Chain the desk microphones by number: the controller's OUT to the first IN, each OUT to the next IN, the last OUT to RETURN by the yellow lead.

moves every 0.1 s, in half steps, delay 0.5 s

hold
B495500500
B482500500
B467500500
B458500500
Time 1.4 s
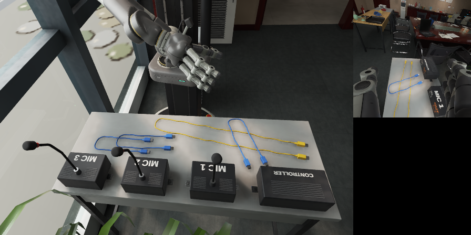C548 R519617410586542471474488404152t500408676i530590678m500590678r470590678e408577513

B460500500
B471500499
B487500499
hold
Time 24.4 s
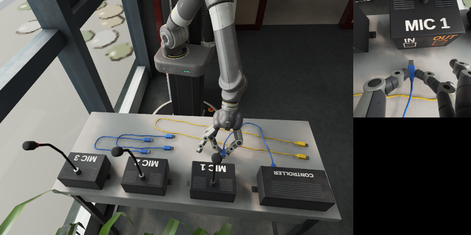C548 R530698379488588454404501526010t500482675i530594676m500516677r470595677e519568479

hold
hold
hold
R498500498
R497500490500500502500
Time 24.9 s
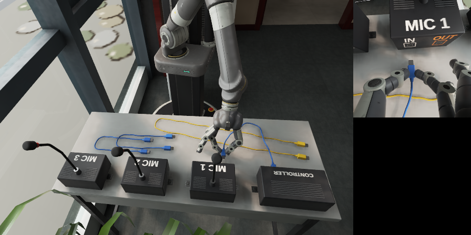C548 R530698379488588454404501526010t500482675i530594676m500515677r470595677e519568479

R498500480500500504500
R497500472500500504500e497512478
R495500470
R495498472
R497500478
R498500484
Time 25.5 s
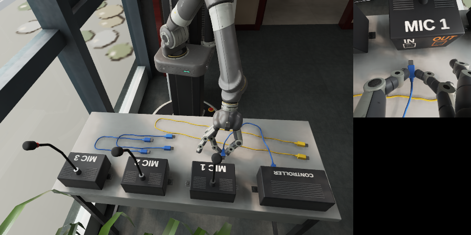C548 R529698378487588454404500527009t500483675i530594676m500515677r470595677e520568478

R496498486
R497498488
R499500490
R499500492
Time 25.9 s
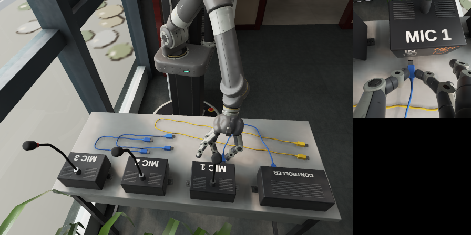C548 R528698372486588454404498527009t500483675i530594676m500515677r470595677e519570474

R499500494
R499500494t500514494m500477490
Rt500517492i500501500m500473487
Rt500520491m500468484
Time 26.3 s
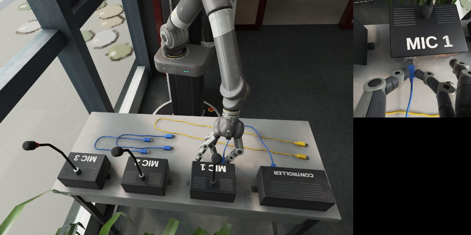C548 R528698369486588454404498527009t500483675i530594676m500515677r470595677e518572472

Rt500523489m500465481
R499500494500502500500t500527486m500459476
R499500490500504500500
R496502484500506500500
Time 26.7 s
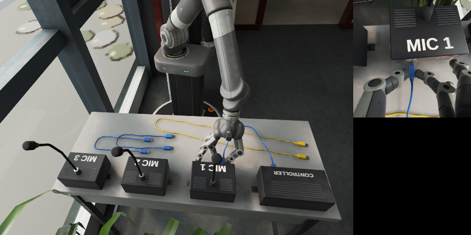C548 R528698368486588454404498527009t500483675i530594676m500515677r470595677e518572471

R496504480498506500500
R493504477498506500500
R491506473
R491506475
hold
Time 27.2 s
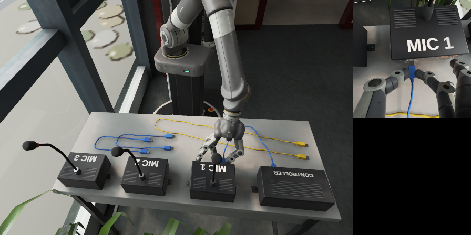C548 R528698368485588455404498528010t500483675i530595676m500516677r470595677e518572471

hold
R495502491
R496500496
R496500500
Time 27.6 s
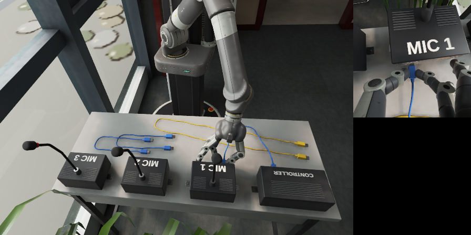C548 R528698367483588456405498531010t500483674i530595676m500516677r470595677e520574470

R496498502
hold
R496500500
hold
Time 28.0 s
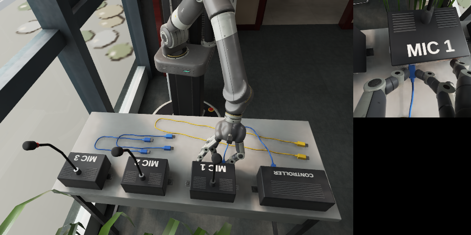C548 R528698366483588455405498531010t500483674i530595676m500516677r470595677e520574470

hold
Rt500514494m500477490
Rt500501500m500499500
Rt500499500m500501500
Rt500498500m500503500
Rt500497499m500503499
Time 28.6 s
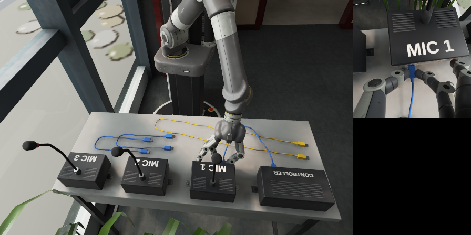C548 R528698366484588455405498531010t500482675i530595676m500516677r470595677e520574470

Rm500502500
hold
hold
hold
R500498500t500499501i500513493m500501500r500513493
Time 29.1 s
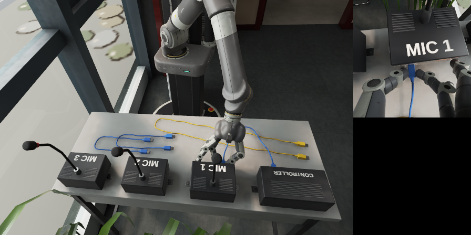C548 R528698366483588455405498531015t500480675i530595676m500518678r470595677e520574470

R498488504i500517491m500502500r500520488
R494470515t500498501i500520487r500522486
R476462535498492498500i500515489r500516489
R448470558496478498500i500513490r500511491
R425486569496466496500r500507495
R417498568494460497500i500505496
